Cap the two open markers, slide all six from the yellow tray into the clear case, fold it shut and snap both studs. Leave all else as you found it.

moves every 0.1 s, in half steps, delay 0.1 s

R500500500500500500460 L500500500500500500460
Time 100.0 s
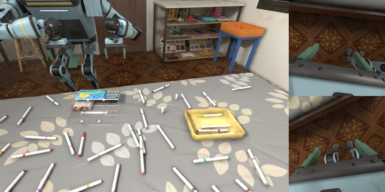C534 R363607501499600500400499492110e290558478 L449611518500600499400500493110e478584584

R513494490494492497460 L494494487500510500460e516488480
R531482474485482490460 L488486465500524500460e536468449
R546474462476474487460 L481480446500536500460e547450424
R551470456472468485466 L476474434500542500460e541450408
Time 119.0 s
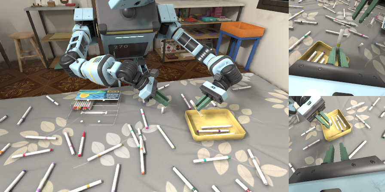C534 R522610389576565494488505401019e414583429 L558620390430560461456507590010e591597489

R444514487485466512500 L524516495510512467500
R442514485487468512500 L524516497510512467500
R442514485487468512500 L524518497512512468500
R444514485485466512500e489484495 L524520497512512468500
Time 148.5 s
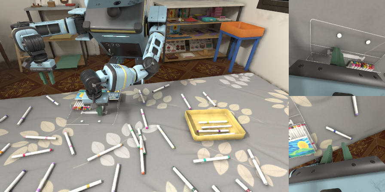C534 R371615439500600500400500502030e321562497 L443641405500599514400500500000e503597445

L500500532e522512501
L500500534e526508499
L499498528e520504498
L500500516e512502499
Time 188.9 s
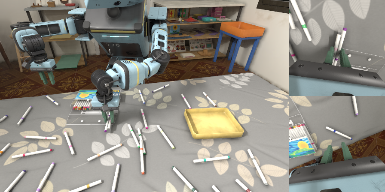C534 R371615439500600500400500502030e321563497 L459637388501600500400501500020e516584439

hold
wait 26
L499506526
L498510551500498502500
L500512564
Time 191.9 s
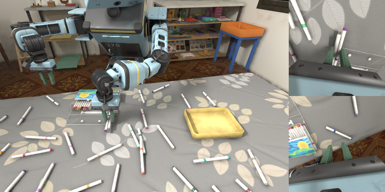C534 R371615439500600500400500502030e321563497 L459637390500600500400500500020e517585439

L500510566
L500510563
L500508552e523512507
L501508542
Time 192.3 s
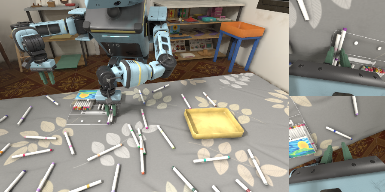C534 R371615439500600500400500502030e321563497 L458640404499600500400499499020e525591441

L500504532500500500510
L500504520
hold
hold
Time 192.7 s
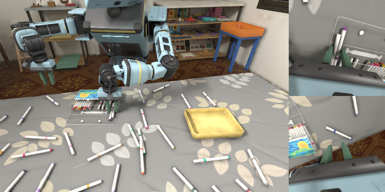C534 R371615439500600500400500502030e321563497 L459641411500600500400500499030e529593442

L499500494
L499500472506500499500
L499500446512500501500
L500502430514500500500
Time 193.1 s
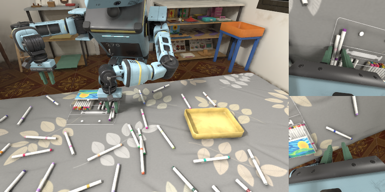C534 R371615439500600500400500502030e321563497 L458641409500600502400500499030e527593442

L499502428514502500500
L500502434512502501500
L500502448508500501500
L500500470504500500500
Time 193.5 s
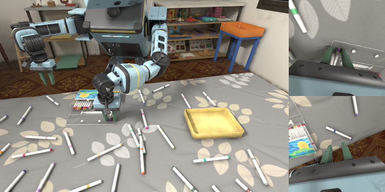C534 R371615439500600500400500502030e321562497 L458641394499599513400499500030e515587440

hold
hold
hold
hold
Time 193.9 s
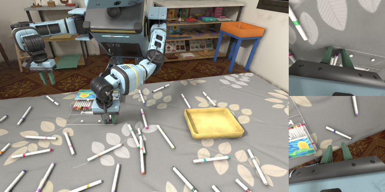C534 R371615439500600500400500502030e321562497 L458641390500599514400500500030e510585440

hold
L500500500500500500470
hold
hold
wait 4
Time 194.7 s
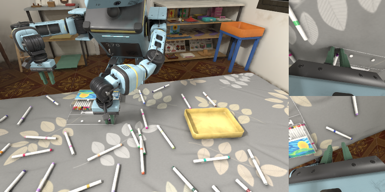C534 R371615439500600500400500502030e321563497 L459641390500599514400500500010e510585440

hold
L499500512
L500500534
R516500502500500500470 L500500552e549518502
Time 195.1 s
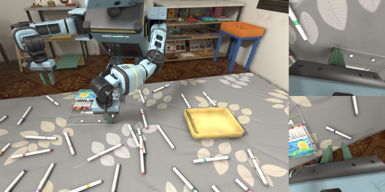C534 R371615439500600500400500502030e321563497 L458641391500599514400500500000e511586440

R547500504500498500500 L501500560
R577500507500496500500 L502500562
R598500508500496500500 L500500563
R608500509500496500500e548500432 L499500555
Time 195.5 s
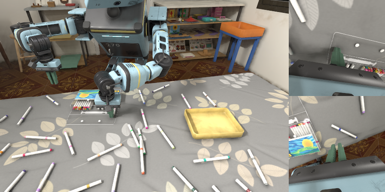C534 R380615440500600500400500500002e324563492 L459641403500599514400500500000e521590441

R610500511500494500500e554498431 L499500542
R610500511500494500500e562500430 L501500526
R610500511500496498500e570502431 L501500512500500500500
R606504511500496498500e571504437 L501494490
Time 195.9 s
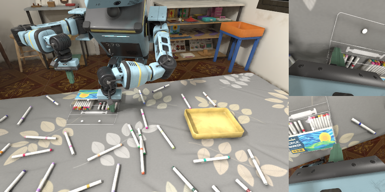C534 R403615442500600500400500497000e335563477 L458641412500599514400500500000e525593442

R598510510500496500500 L498480464
R582522508 L489472441496500500530
R563532506500498498500 L473476429492500501500
R551536504 L463482424488500499500
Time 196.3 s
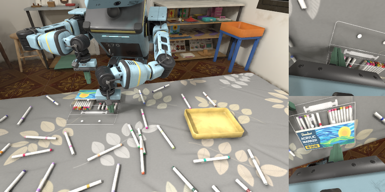C534 R424618444499600500400499494000e350565465 L458638406499599513400500500007e522590440

R545538505 L456486421486500500500
R531530502 L457488427486500500500
R514516502 L462490438488500499500
L475492459490500499500
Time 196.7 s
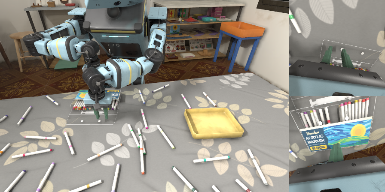C534 R433625444500600500400500494000e358570461 L449635389500600505400500499030e506582439

L490496481
hold
L500502498
hold
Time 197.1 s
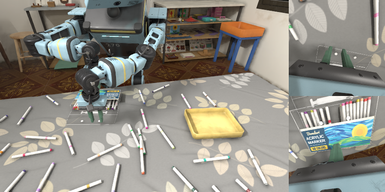C534 R434626444500600500400500494000e358570461 L446633384500600500400500499030e498579440

hold
R500518498 L500518500
R500536498e502514502 L500536500
R500538498e502514502 L498542502
